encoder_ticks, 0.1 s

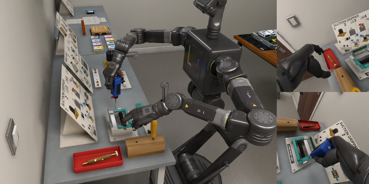R joints 77 42 -73 108 69 -66 25, 480 -88 227, -1 1 -100, 75 66 0, 34, tips 28 21 124, 22 72 125, 5 68 125, -10 44 56, -22 42 51. L joints 68 81 -71 129 54 -45 66, 443 253 245, 20 -35 -92, -98 0 -21, 76, tips 15 -1 124, 23 -92 125, 6 -93 125, -10 -40 66, -21 -39 59. Torso joints 342. Base. Camera 643 1067 964, -21 -81 -55, -97 24 2
2927,2528,1219,3280,2833,1292,2331,34,28,21,124,22,72,125,5,68,125,-10,44,56,-22,42,51,2826,2965,1236,3512,2662,1541,2797,76,15,-1,124,23,-92,125,6,-93,125,-10,-40,66,-21,-39,59,342,0,0,2048

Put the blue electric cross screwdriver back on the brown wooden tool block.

2926,2531,1223,3271,2861,1300,2282,18,32,60,109,21,49,119,5,53,119,-10,43,56,-21,41,51,2824,3031,1242,3494,2755,1598,2707,76,15,-2,124,23,-91,125,6,-93,125,-10,-40,66,-21,-39,60,343,0,0,2048
